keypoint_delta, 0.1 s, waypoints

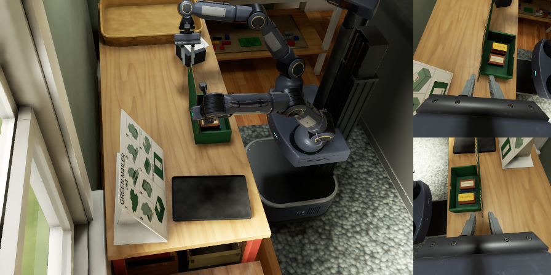R -4 1196 1458, 9 82 -57, -99 0 -15, 28. L 58 1181 1118, -14 83 54, 97 -1 26, 31. Base. Camera 2152, 5 76 65, 100 -6 0

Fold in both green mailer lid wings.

R500500500499501500499500501 L483514488513497501511497511 B500500500
